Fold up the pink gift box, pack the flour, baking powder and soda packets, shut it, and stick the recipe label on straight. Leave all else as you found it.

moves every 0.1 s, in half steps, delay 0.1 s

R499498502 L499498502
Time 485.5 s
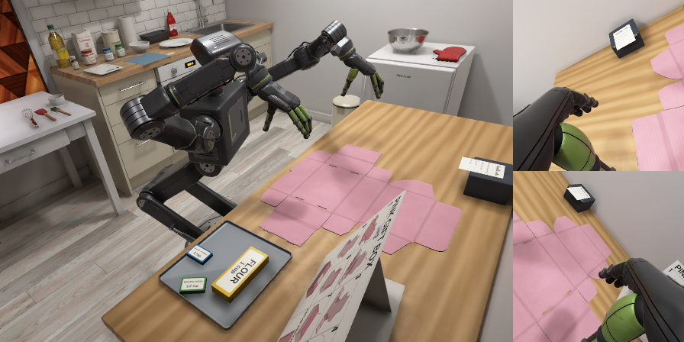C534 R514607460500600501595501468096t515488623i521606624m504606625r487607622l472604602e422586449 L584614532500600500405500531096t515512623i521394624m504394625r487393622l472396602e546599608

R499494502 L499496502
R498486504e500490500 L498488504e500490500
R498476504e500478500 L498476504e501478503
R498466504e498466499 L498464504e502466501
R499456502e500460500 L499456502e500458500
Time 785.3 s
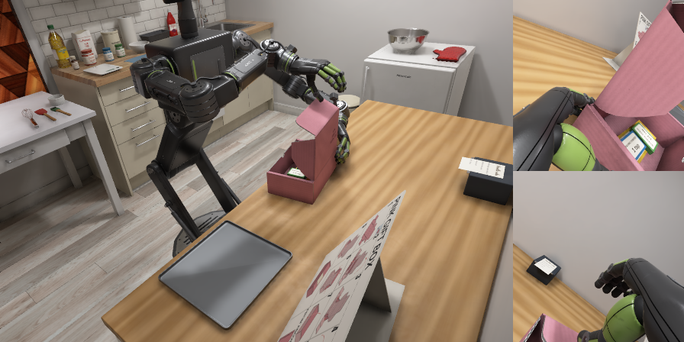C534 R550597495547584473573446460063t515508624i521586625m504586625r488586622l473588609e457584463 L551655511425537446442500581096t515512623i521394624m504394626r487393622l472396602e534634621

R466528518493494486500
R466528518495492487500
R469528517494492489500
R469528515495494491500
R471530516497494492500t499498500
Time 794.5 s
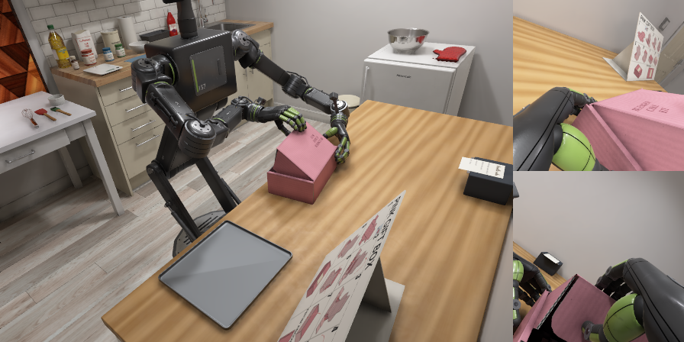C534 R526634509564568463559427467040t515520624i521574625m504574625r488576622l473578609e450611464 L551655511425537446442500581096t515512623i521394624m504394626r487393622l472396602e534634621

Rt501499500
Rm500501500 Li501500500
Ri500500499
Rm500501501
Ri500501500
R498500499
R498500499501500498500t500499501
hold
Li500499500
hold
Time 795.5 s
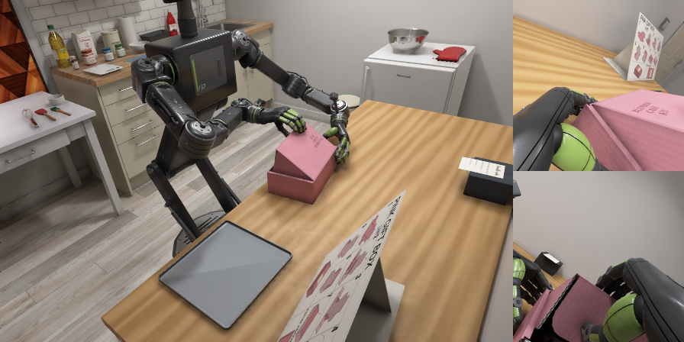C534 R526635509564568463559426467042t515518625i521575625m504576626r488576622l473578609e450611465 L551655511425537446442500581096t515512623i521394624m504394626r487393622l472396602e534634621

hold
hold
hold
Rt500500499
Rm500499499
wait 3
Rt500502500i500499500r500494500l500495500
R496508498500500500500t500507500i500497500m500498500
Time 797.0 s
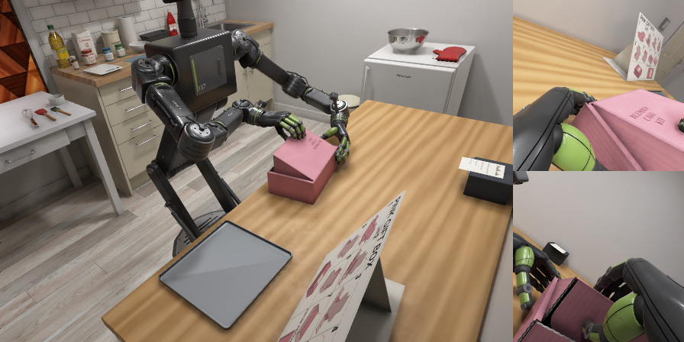C534 R526640509557575467565434463038t515521624i521573626m504574625r488572621l473572609e449613465 L551655511425537446442500581096t515512623i521393624m504394626r487393622l472396602e534634621

R499506497515500522500t500502500m500499500e502486495 Li500502501
Rt500501500r500499500 Li500503501
R498500499501500503500i500500499
Li500503501
Rt501503500m500500501
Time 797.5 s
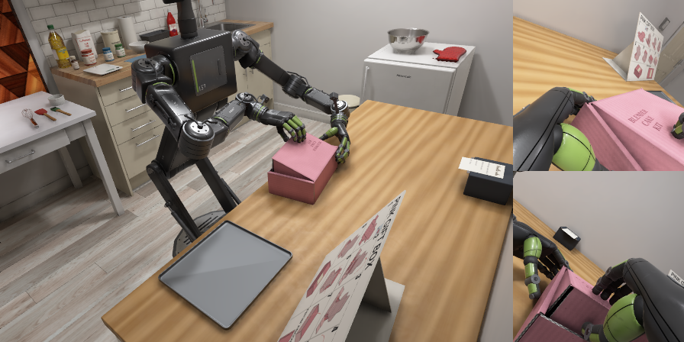C534 R525641509547584473573446459040t515518625i521573625m504573625r488571622l473570609e450611464 L551655511425537446442500581096t515512623i521393624m504394626r487393622l472396602e534634621

Li500503501
Rt500502500i500500501
Li500504501
Rm500500499
hold
Li500505501
Li500506502
Li500508503
Li500509503
Li500510503
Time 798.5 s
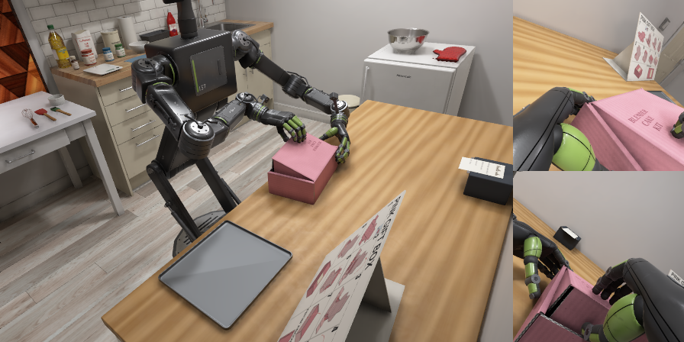C534 R525641509547584473573446459041t515518625i521574626m504574625r488571622l473570609e450611464 L551655511425537446441500581096t515512623i521394624m504394626r487393622l472396602e534634621

Li500510502
hold
Li500509502
Li500510503
Li500511503
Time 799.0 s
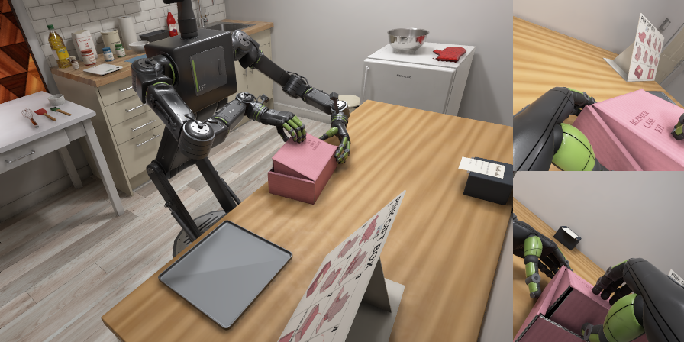C534 R525642509546584473573446459041t515517625i521573626m504574625r488571622l473570609e450611464 L551655511425537445441500581096t515512623i521398625m504394626r487393622l472396602e534634621

hold
Li500510502
hold
Li500508501
hold
hold
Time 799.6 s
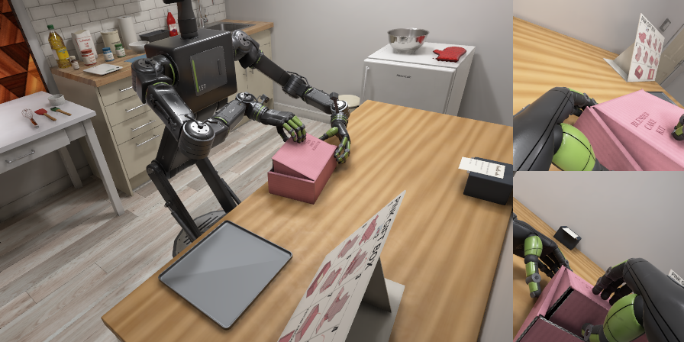C534 R525642509546584473573446459041t514517625i521573626m504574625r488571622l473570609e450611464 L551655511425537445441500581096t515512623i521400626m504394626r487393622l472396602e534634621

Li500509502
Li500510503
Li500511503
Li500508502
Li500507501
R499498497501500503500 Li500505501
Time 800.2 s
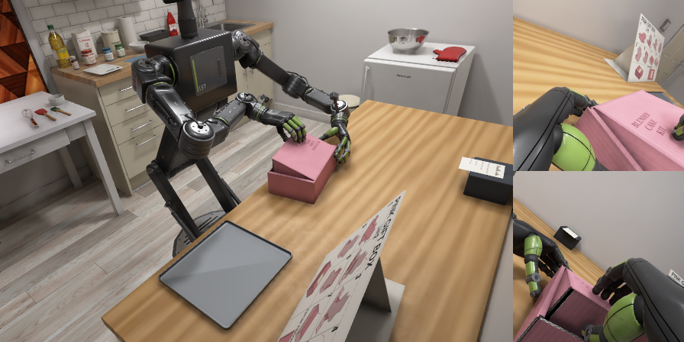C534 R525642510546584473573446459041t514517625i521573626m504574625r488571622l473570609e450611464 L551655511425537445441500581096t515512623i521401626m504394626r487393622l472396602e534634621

R496498494511500516500 Li500504501
R491498492518500530500
R491500492520500535500 Li500504501
R495502496520500535500
R499502497519500532500e507482499 Li500502500
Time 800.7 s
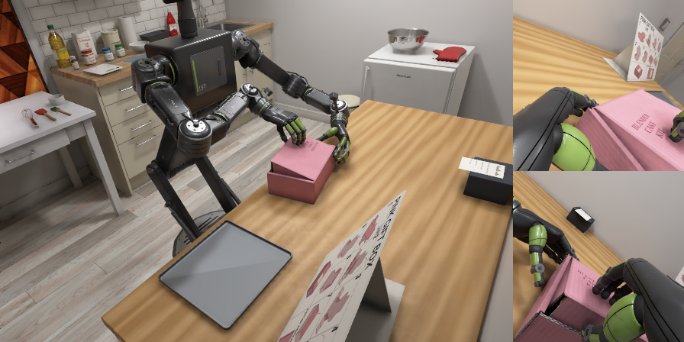C534 R524642509527595484583469453042t515518625i521574626m504575625r488571622l473570609e449609462 L551655511425537446441500581096t515512623i521401626m504394626r487393622l472396602e534634621

R498502499519500532500 Li500501500
R498506499519500530500 Li500500499
R498510499518500530500
R498510499515500526500 Li500501500
R498510499512500523500t500499500i500501500m500501501r500505500l500508500
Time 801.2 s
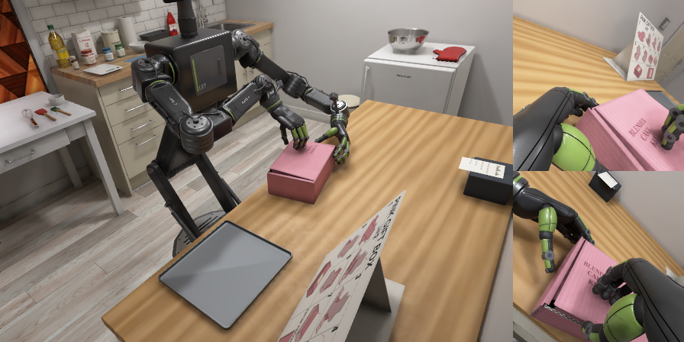C534 R523644509498600500587502451039t515520625i521574626m504574625r488571622l473570609e451606463 L551655511425537446442500581096t515512623i521401625m504394626r487393622l472396602e534634621

R498512499511500516500
R498514499507500510500i500501499m500501500 Li500502501
R498510499502500505500 Li500503501
R497512501
hold
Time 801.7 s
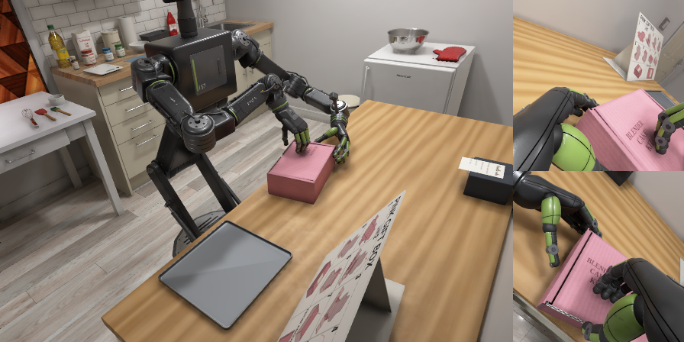C534 R523646509488599507586514451040t515519625i521574624m504574625r488576622l473578609e453607464 L551655511425537446441500581096t515512623i521402626m504394626r487393622l472396602e534634621

hold
Ri501502502m500502501
hold
Ri501503502m500503501 Li499502500
hold
Ri501504501 Li500503501
Li500502500
Ri501505501
Li500502500
hold
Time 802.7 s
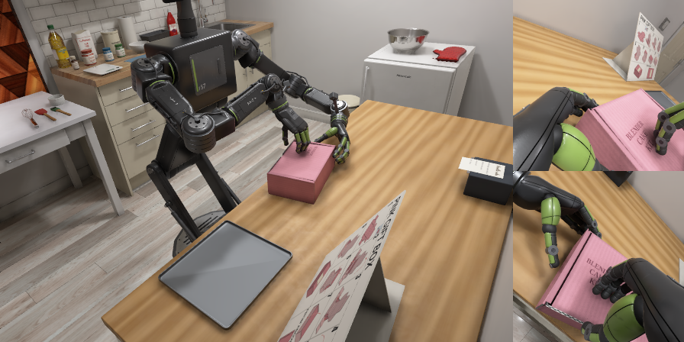C534 R523646509489599506586513451041t515519625i521573625m504575625r488576622l473578609e453607464 L551655511425537446441500581096t515512623i520402626m504394626r487393622l472396602e534634621

Ri501506501 Li500503501
hold
Li500504501
Ri501506501
Ri501507501 Li500504501
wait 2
Rm500500501 Li500505501
Ri501508501
Li501505501
Li501504501
hold
Ri501509500m500501500
Rm499500500 Li500503500
Rm500499500 Li500502500
Ri501509501m500500501
hold
Rm500499501
Li500503501
Li500504501
hold
Li500505501
Li500504501
Ri501508502
hold
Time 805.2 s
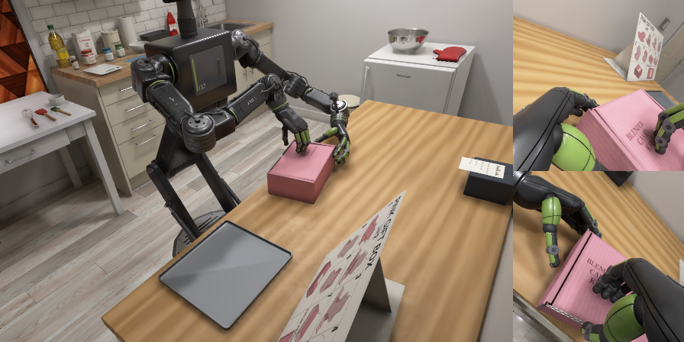C534 R523646509489599506586513451042t515519625i521575625m504575625r488576622l473578609e453606464 L551655511425537446441500581096t515512623i521403626m504394626r487393622l472396602e534634621

Rm501499500
Ri500508501 Li500503500
Li500502500
Rm500501500
hold
Ri501508500 Li500503501
hold
Li500504501
hold
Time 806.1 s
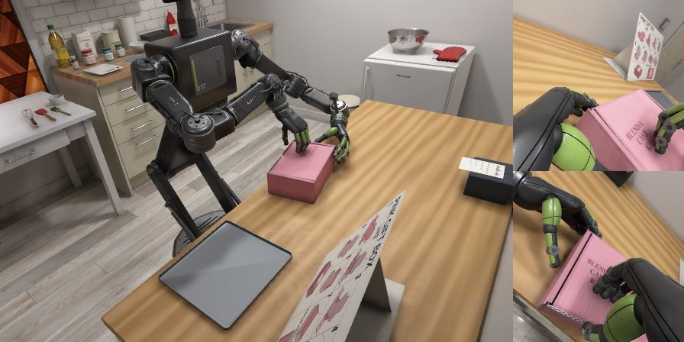C534 R523646509489599507586513451042t515519625i521576625m505575625r488576622l473578609e453607464 L551655511425537446441500581096t515512623i521402626m504394626r487393622l472396602e534634621

Rm499500500
Ri501507501
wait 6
Li500503501
hold
Rm501500500 Li500502500
Li500501500
Ri501506502
Li500501500
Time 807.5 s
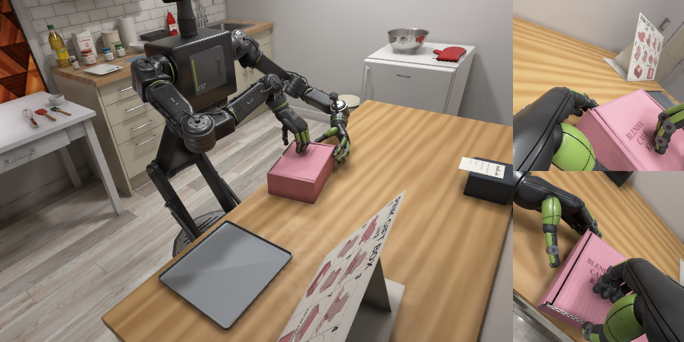C534 R523646509489599506586513451042t515519625i521576625m504575625r488576622l473578609e453607464 L551655511425537446441500581096t515512623i521402626m504394626r487393622l472396602e534634621

Ri501506501
Rm499500500
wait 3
Li500502501
Li500503501
hold
hold
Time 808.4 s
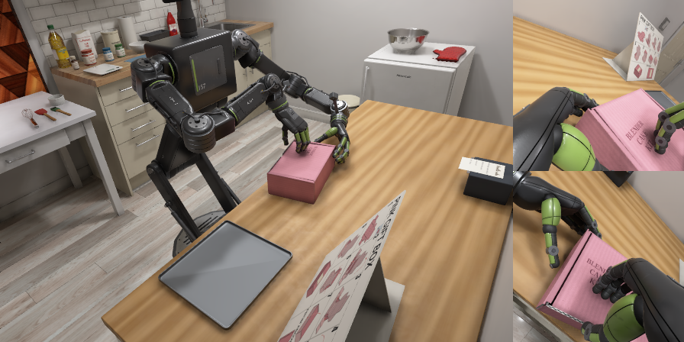C534 R523646509489599506586513451041t515519625i521575626m504575625r488576622l473578609e453607464 L551655511425537446441500581096t515512623i521402626m504394626r487393622l472396602e534634621

hold
Li500502500
Ri500507500 Li500501500
hold
Li500503501
hold
Rm501500500
Rt500502500i500505501m501499500r500498500 Lt500498501i501502501m500501500r500501500l500501501
R496490498501496503500t500506500i500498501m500495500r500495500l500496500 L517488521t500482502i500499500m500512500r500512500l500509505
R499456497502492501500i500497501r500495500e502472490 L547472553501498498500t500483501i500497499
R507444490502484496500t500505500i500495500m500495500r500494500l500496500 L570464570507492490500t500487500i500495498m500511499r500511500l500508504
R513462486501472492500t500505500i500493500m500495500r500494500l500496500 L578466571513484481500t500491499i500494498m500511499r500511500l500511503
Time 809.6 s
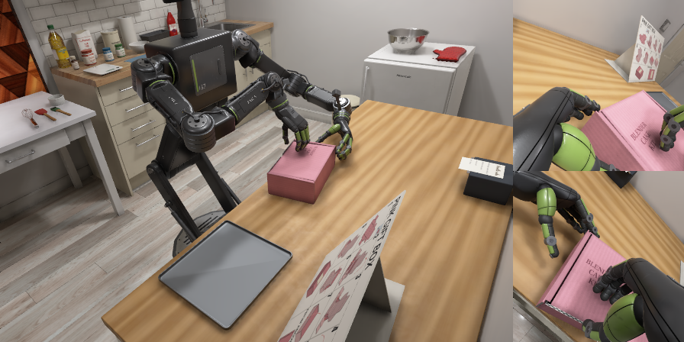C534 R523643509488599507588514454035t515523625i521575626m504571625r488572622l473575609e453604463 L556653516425538445441500581081t515498625i521402627m504403626r487403622l472403606e535632624

R517482481502466490500t500505500i500493500m500495500r500494500l500495500 L579470563518478475500t500486500m500512500r500511500l500511502
R516490479502464490500t500505500i500494500m500495500r500494500 L580476557522476470500t500485500m500512500r500511500l500512501
R518492479502464490500t500505500i500493500m500495500r500494500l500495500 L579478554523476468500m500512500r500512500l500511500e516444542
R518492479502464490500t500505500i500493500m500495500r500494500l500495500 L580480557521474468500t500498500m500510500r500511500l500505500e514446539
R518490479502466490500t500505500i500493500m500495500r500494500l500495500 L580480557521474468500t500499500m500505500r500505500l500505500
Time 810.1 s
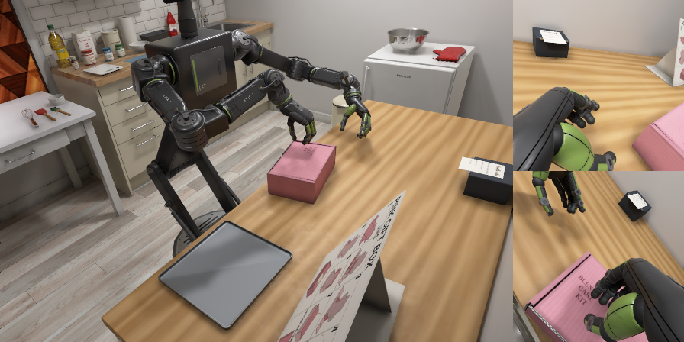C534 R529637504494600506598507482020t515530625i521566626m504564625r488563622l472569609e447602459 L579647533448562442427503568056t515481624i521400626m504420625r487419622l472420609e540619637

R520490480503466488500t500505500i500493500m500495500r500494500l500494500 L578480556523474468500t500503500m500499500r500496500l500498501
R518490479503464488500t500505500i500493500m500495500r500494500l500494500 L579480554523474468500t501493499i500502501m500501500r500490500l500491500
R518492479502464490500t500505500i500493500m500495500r500494500l500494500 L579480554523474468500t500499500i500501499m500502500r500503500l500502500
R518490479502464490500t500506500i500493499m500495500l500494500 L577482553523474468500t500499500i500508499r500505500l500502499
R518490479502464490500t500506500m500495500l500494500 L577482553521474468500i500509499r500505499l500503500
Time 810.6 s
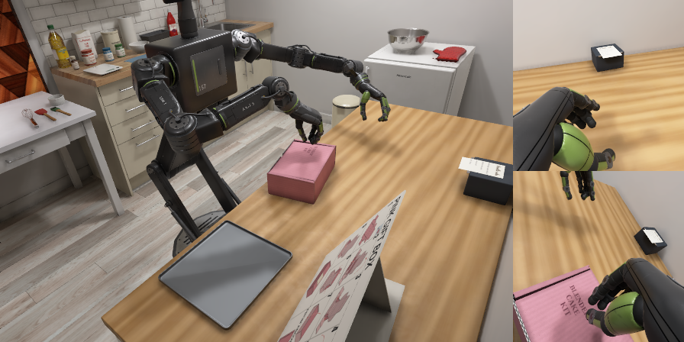C534 R535635499501600507599498516003t515538625i521555626m504556625r488554622l472560609e444602456 L603643548484584448415514550049t515478624i521401626m504425625r487418622l472417610e541608644

R518492479502464490500t500505498i500495498m500498499l500495500 L579482554521474468500i500510499r500503499l500502500
R518492479502464490500t501516494i499491497m500496498 L580484552523474468500i500512500r500502500l500503500
R518492479502464490500t502517493i499490496m500496498 L578484552523474468500i500513500
R520490480503464488500t501507498i499495498m500499500 L577484549523474468500i500513500
R518492479502464490500t501502499i500496498m500501500 L579484550523474468500t500491499i500503500m500503500
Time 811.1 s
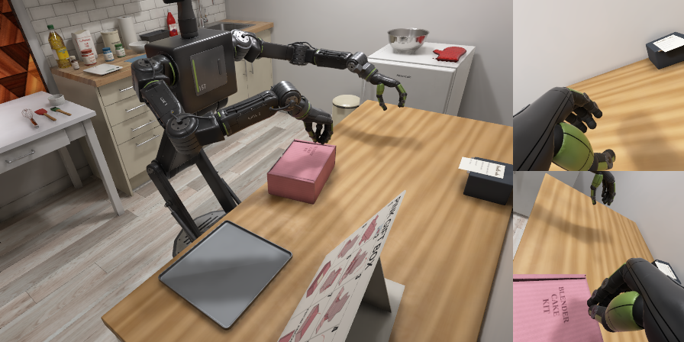C534 R541633494506599511587489547000t514544624i521552626m504551624r488552622l472553610e445603458 L627640563520592467411532534042t515480624i521418625m504427625r487426622l473424609e542606644

R517492481502464490500i500497499 L578486552523474468500t502478495i500507499m500506499
R518490479502464490500 L557490538517480477500t500497500i500503500m500501500e507508475
R518490479502464490500t501503499 L524494515507490488500t500508501m500498500
R518490479500464489500 L503496503m500496501
R518490479500464489500
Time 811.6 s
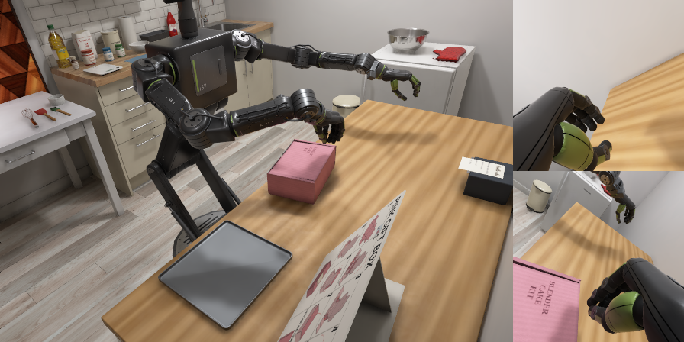C534 R547631488511598517565480573000t514542624i521552626m504552624r488552622l472553610e454602464 L645637575545588487415547523028t516472623i520427625m504429625r487426622l472425609e544607638

R513492486501472492500 L496498500
hold
hold
hold
hold
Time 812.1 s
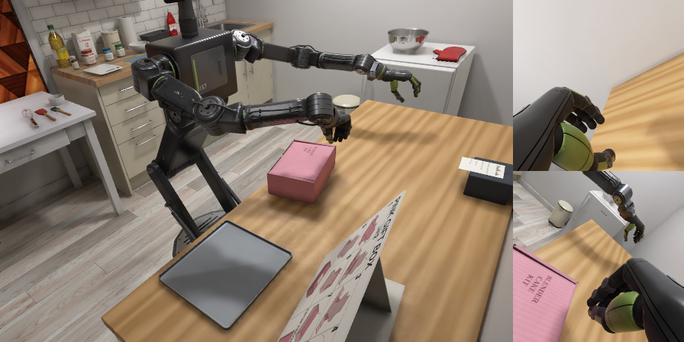C534 R550630486512597521549476584000t514542624i521552626m504552624r488552622l472553610e463597470 L645637575545588487415547523037t515479624i520427625m504427625r487426622l472425609e544608638

hold
R497500501
hold
hold
R494498499
